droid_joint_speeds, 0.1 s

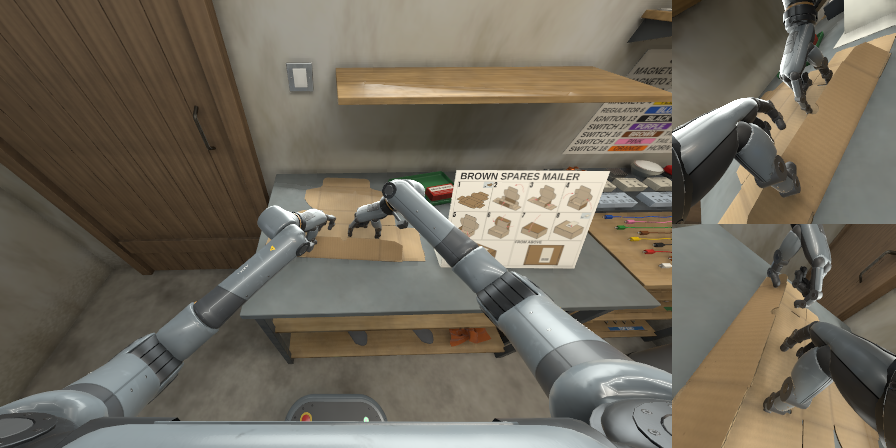R joints 41 27 -33 72 73 -68 -52, 630 -96 817, 2 2 -100, 22 98 2, 52, tips 16 0 124, 28 93 125, 6 44 69, -13 41 61. L joints 20 27 -37 102 26 -53 12, 595 49 850, 16 -12 -98, -80 57 -20, 34, tips 17 -12 111, 27 -81 113, 6 -44 75, -13 -40 67. Torso joints 669. Base. Head 0 48. Camera 124 1 1423, 67 0 -74, 0 -100 0

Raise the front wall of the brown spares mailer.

[0.01, -0.01, 0.00, -0.02, 0.00, 0.00, -0.01, 0.48, 0.001, -0.012, -0.009, 0.000, 0.000, 0.000, 0.000, 0.000, 0.000, 0.000, 0.000, 0.000, -0.40, 0.18, 0.03, 0.60, -0.16, -0.15, 0.11, 0.66, 0.000, 0.000, 0.000, 0.000, 0.000, 0.000, 0.000, 0.000, 0.000, 0.000, 0.000, 0.000, 0.000, 0.000, 0.000, 0.00, 0.00, 0.00]
